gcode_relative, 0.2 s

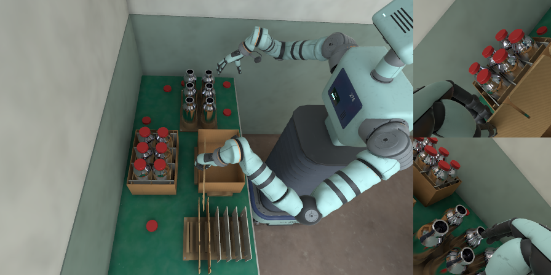R 460 -287 324, 0 0 -100, 100 0 0, 81, tips 13 -10 103, 20 89 104, 5 90 105. L 589 176 266, 1 0 -100, -99 13 -1, 0, tips 13 -33 105, 20 -45 105, 6 -44 106. Base. Camera 640 567 1086, -7 -54 -84, -100 3 6

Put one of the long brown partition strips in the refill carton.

T2 G91 G1 X-11.6 Y-43.9 Z-0.5 A0.3 B0.0 C-1.8 S0.0
